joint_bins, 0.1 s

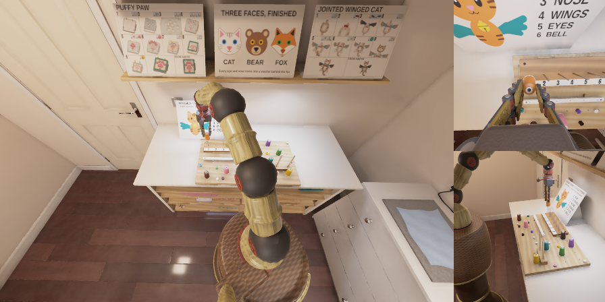R joints 8 39 17 67 0 57 23, 749 -96 1049, -1 0 -100, -51 -86 0, 28. Torso joints 326. Base. Camera 45 153 1810, 52 -31 -80, -50 -87 0

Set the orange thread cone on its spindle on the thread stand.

128 131 130 128 128 124 128 1 128 128 128 128
